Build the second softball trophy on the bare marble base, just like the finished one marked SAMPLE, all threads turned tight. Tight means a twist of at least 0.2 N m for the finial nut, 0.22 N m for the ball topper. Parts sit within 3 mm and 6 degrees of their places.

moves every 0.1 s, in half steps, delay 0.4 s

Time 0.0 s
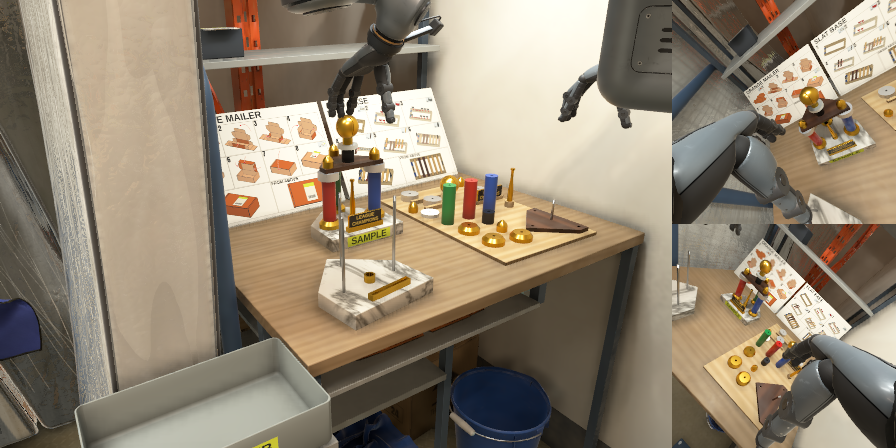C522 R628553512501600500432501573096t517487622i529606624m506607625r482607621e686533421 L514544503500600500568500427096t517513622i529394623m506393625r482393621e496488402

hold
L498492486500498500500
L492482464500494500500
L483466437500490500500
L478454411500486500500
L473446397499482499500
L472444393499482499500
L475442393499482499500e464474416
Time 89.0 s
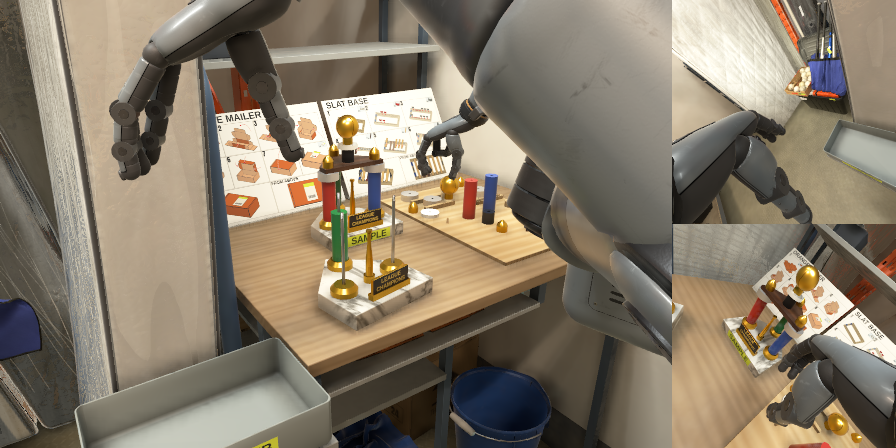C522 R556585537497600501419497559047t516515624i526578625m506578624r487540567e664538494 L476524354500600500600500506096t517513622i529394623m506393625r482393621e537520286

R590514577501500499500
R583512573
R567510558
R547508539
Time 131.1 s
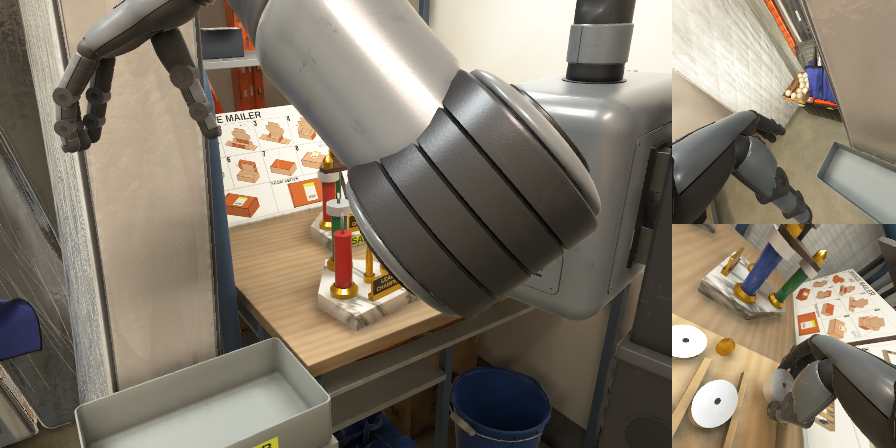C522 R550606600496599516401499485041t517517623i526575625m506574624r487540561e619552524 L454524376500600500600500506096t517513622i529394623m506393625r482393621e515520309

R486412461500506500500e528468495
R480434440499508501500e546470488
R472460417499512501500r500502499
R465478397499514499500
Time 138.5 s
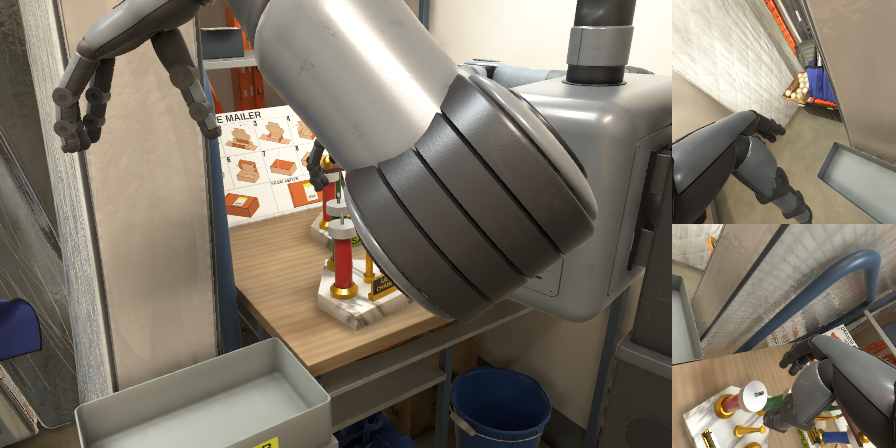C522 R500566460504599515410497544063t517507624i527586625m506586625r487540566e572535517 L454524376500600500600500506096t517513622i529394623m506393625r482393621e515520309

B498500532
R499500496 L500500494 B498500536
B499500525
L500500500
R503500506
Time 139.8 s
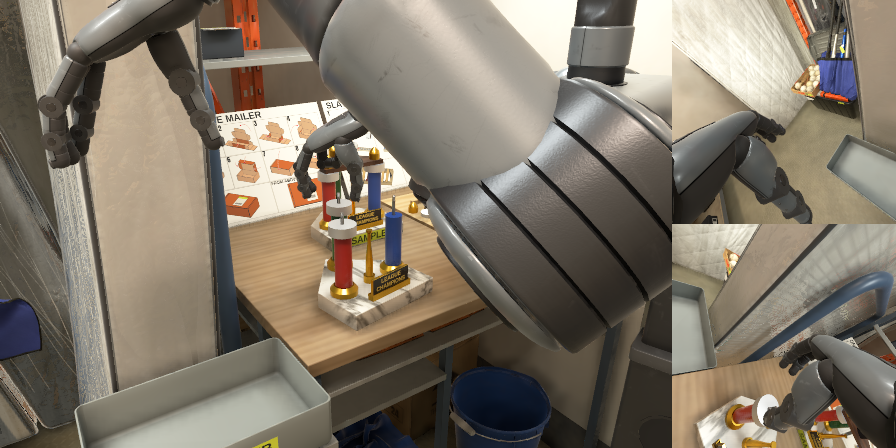C522 R496566452503599516407497536063t517507624i527586625m506586625r487540566e562535515 L457524364500600500599500515096t517513622i529394623m506393625r482393621e524520303

R501492499500482500500i500499500m500499500
R501484499500460500500t500505500i500497500m500497500r500500499
R503474503500438500500t500501500i500498500m500498500r500500501
R504468504500420500500t500504500i500498500m500498500r500499500
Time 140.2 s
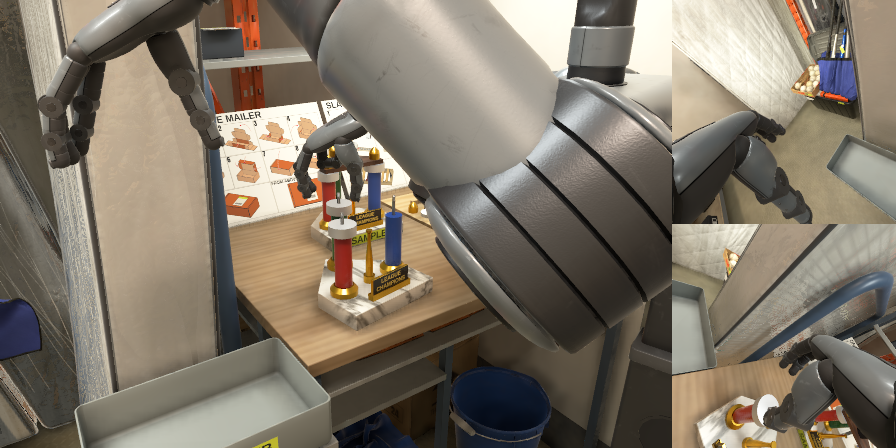C522 R496566452503599515407497536063t517507624i527586625m506586625r487540566e562535515 L457524364500600500599500515096t517513622i529394623m506393625r482393621e524520303

R504466507500414500500t500500499m500500499r500500501
R507470513499420501500t500500499m500501500
R517486536499440501500t500499500m500501500
R530506565500462500500
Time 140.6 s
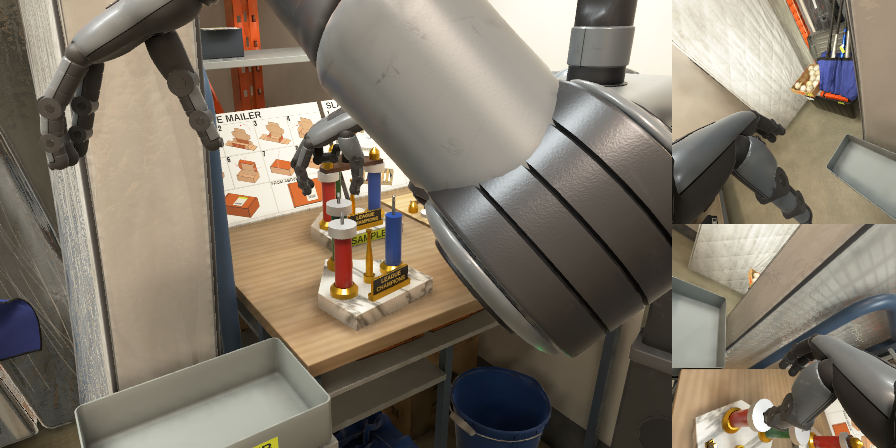C522 R496563452499599516400497509058t517510624i527584625m506584625r487540566e568536518 L457524364500600500599500515096t517513622i529394623m506393625r482393621e524520303

R545524590
R554536605499498499500e631510515
R556540611499504499500
R555542613501506499500
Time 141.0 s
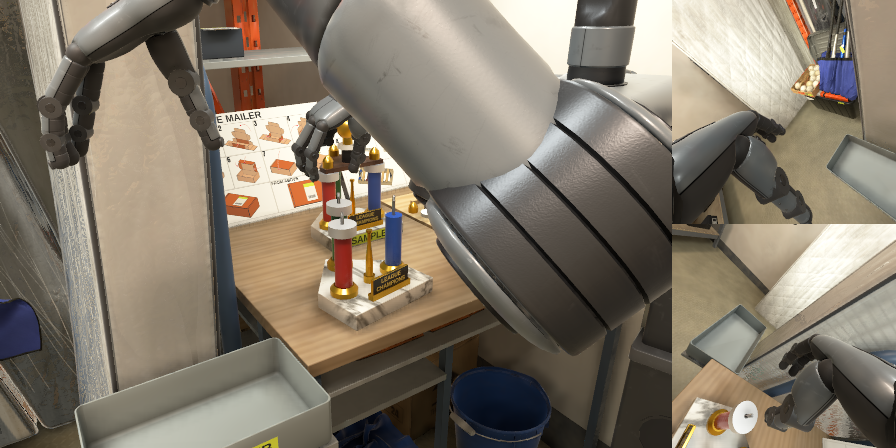C522 R497557456489599513411496454058t517510623i527584625m506585624r487540567e582539524 L457524364500600500599500515096t517513622i529394623m506393625r482393621e524520303

R554542611501506499500
R554542611500506497500
R555542613499506499500
R555542613500508500500e584450461
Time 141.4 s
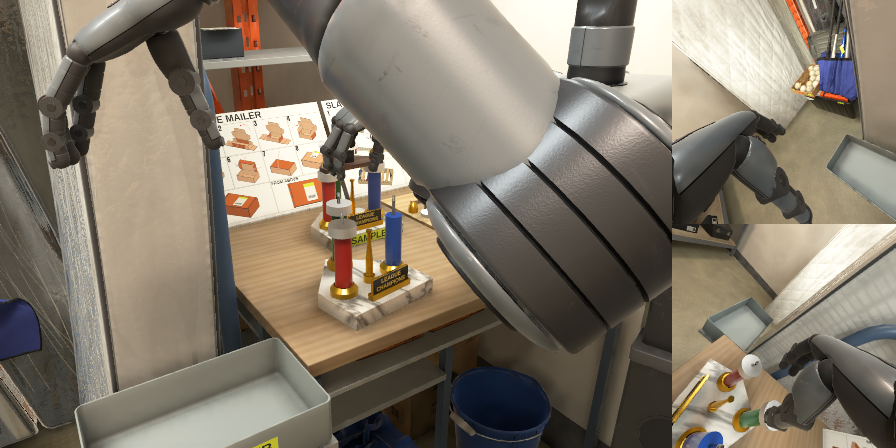C522 R507563474489599512414496449058t517509624i527584625m506585624r487540567e609541527 L457524364500600500599500515096t517513622i529394623m506393625r482393621e524520303

R555542613501506499500e559448464
R554540611501506499500e542454469
R554542611501506499500e531462474
R555542613501506499500
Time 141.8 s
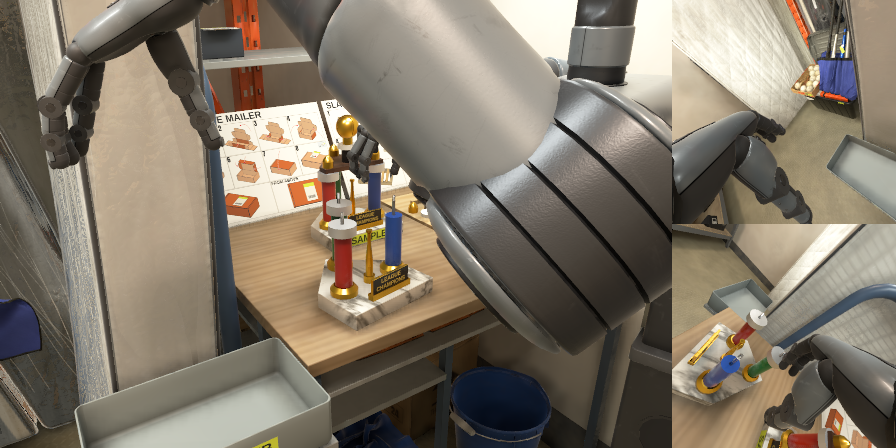C522 R519572499490599512412497452058t517509624i527583625m506585624r487540567e633536521 L457524364500600500599500515096t517513622i529394623m506393625r482393621e524520303

R555542613501506499500
R555542613501506499500
R555542613501506499500
R554542611501506499500
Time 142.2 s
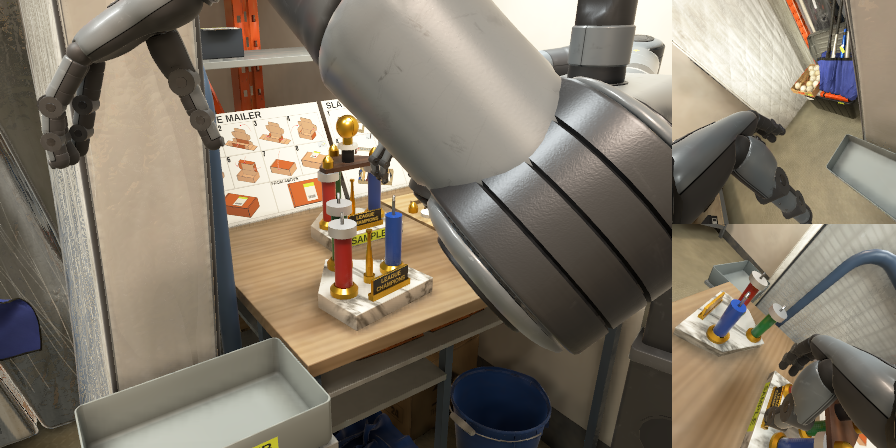C522 R532582526490599513410497457058t517509624i527583625m506585624r487540567e644526514 L457524364500600500599500515096t517513622i529394623m506393625r482393621e524520303

R554542611501506499500
R554542611501506499500
R554540611501506499500
R550538604501506499500
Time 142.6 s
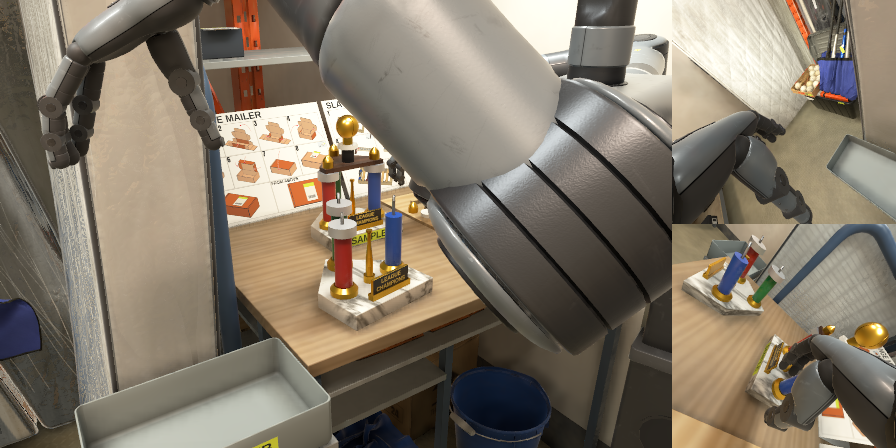C522 R545591551491599514408497461058t517509624i527583625m506585624r487540567e645527514 L457524364500600500599500515096t517513622i529394623m506393625r482393621e524520303

R538530582e467540517
R526520558501502499500e471524513
R512508530
R504502510
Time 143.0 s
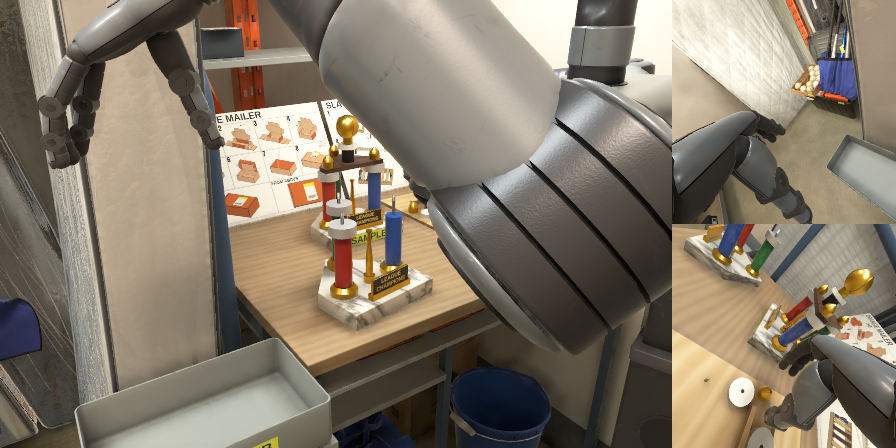C522 R557601575492599514406498465058t517509624i527583625m506585624r487540567e642539517 L457524364500600500599500515096t517513622i529394623m506393625r482393621e524520303

hold
hold
R500518500
R500538500501502501500
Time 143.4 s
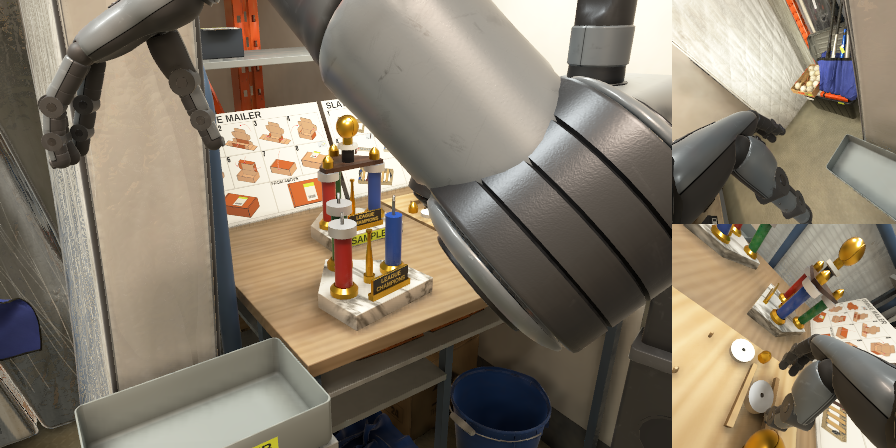C522 R563606588493599514406498467058t517509624i527583625m506585624r487540567e636545520 L457524364500600500599500515096t517513622i529394623m506393625r482393621e524520303

R499550499
R500548500
R500544500
R501536499
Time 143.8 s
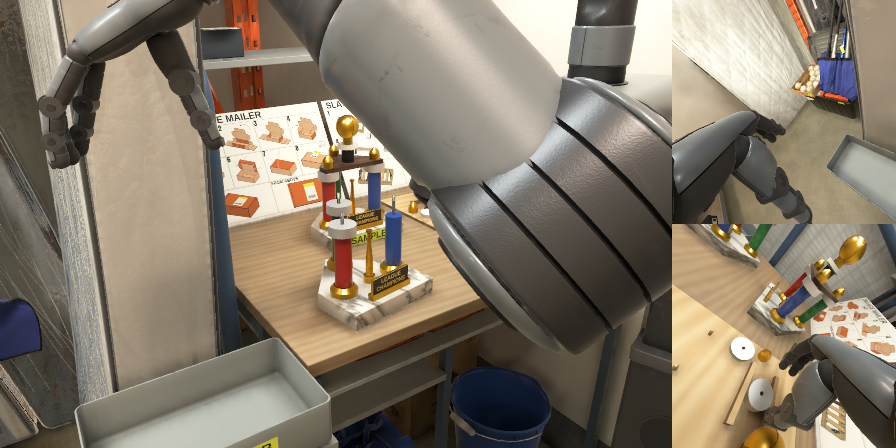C522 R563607588493599515406499467058t517509624i527583625m506585624r487540567e636546520 L457524364500600500599500515096t517513622i529394623m506393625r482393621e524520303

R501520499
hold
R500500500i500501500
hold
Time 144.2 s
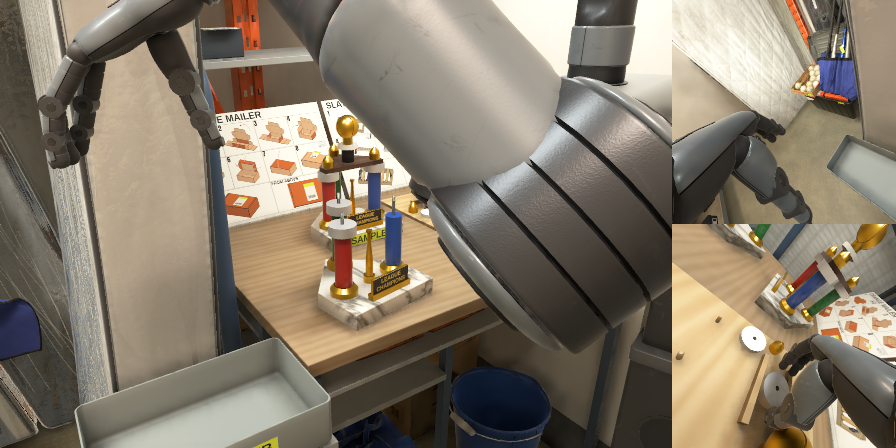C522 R563617588493599515405498468058t517509624i527583625m506585624r487540567e635551520 L457524364500600500599500515096t517513622i529394623m506393625r482393621e524520303

Rt500503500i500497500m500497500
Rt500505500i500495500m500495500
hold
Rt500504500i500495500m500495500
Rt500504500i500495500m500495500
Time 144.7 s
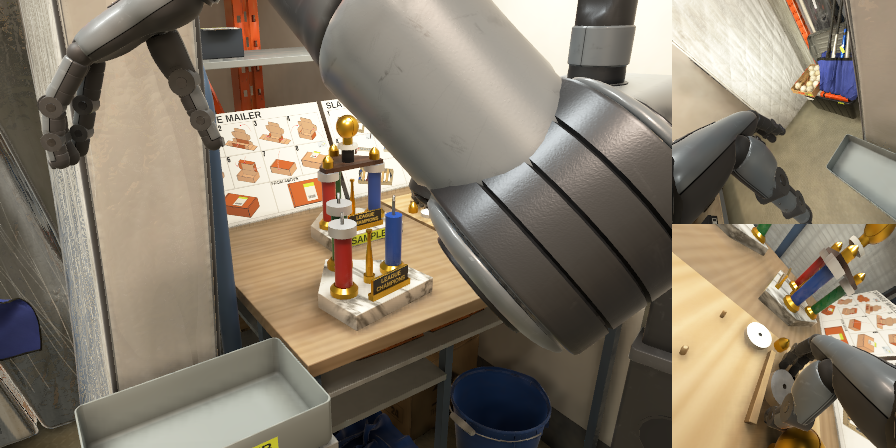C522 R564620588493599516405498468058t517509624i527584625m506585624r487540567e634552520 L457524364500600500599500515096t517513622i529394623m506393625r482393621e524520303

Rt500504500i500495500m500495500
Rt500504500i500495500m500495500
Rt500499500i500500499m500495500
Rt500503500i500498500m500499500
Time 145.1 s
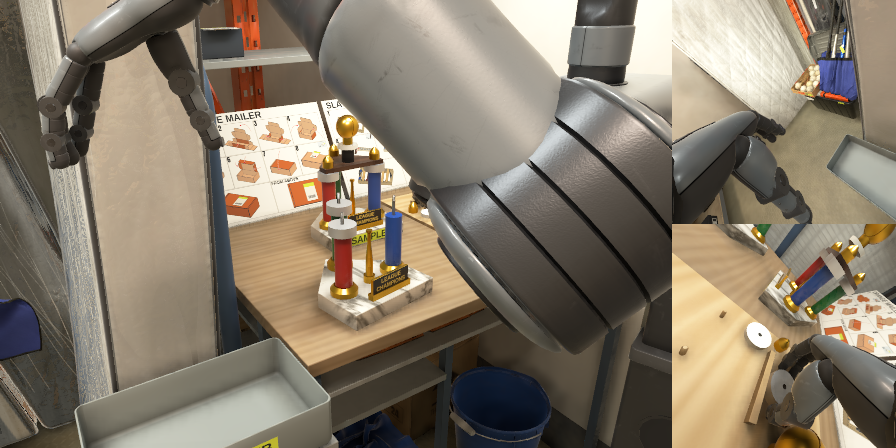C522 R564620588493599516405498468050t517513624i527580625m506580624r487540567e634552520 L457524364500600500599500515096t517513622i529394623m506393625r482393621e524520303

Rt501511499i500496500m500497499r500500497
Rt501519497i499492499m500494498
Rt501519496i499491498m500492497r500500497
R500498500t501519496i499489498m500490497r500500497
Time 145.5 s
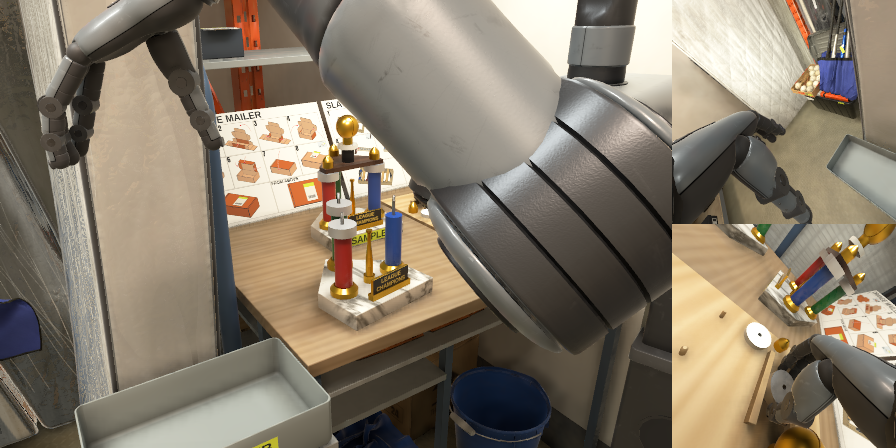C522 R564620588493599516405498468043t517515624i526576625m506574625r487540567e634552520 L457524364500600500599500515096t517513622i529394623m506393625r482393621e524520303

R499476499r500500497
R497450494500498500500r500500497
R490430477500494500500r500500497
R482424454500488500500e524448494
